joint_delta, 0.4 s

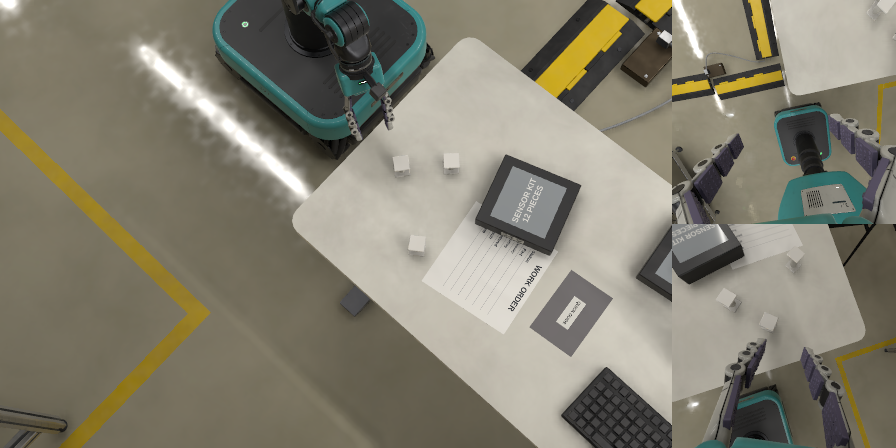R joints 9 31 155 -9 66 21, 546 -299 136, 37 -21 -91, -47 -88 1, 54. L joints -12 21 125 0 90 12, 517 71 247, 0 0 -100, 0 -100 0, 116. Torso joints 156. Camera 1088 -754 1779, -26 15 -95, 73 68 -10

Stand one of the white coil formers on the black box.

R439665571374464698500 L500499500500500500500
